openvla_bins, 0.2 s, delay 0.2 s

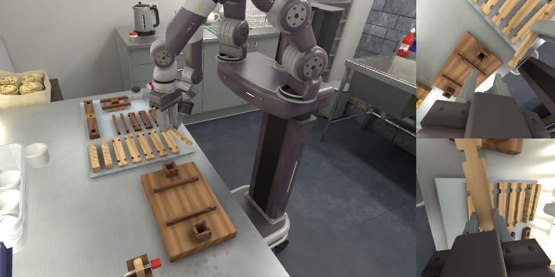R -148 -45 1046, -40 89 21, -68 -13 -73, 31. L -126 -45 828, -3 81 58, 56 -47 68, 37. Base. Camera 673, 4 -81 -58

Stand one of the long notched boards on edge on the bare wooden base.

125 131 102 101 101 145 4 128 129 129 128 128 128 99 128 128 128
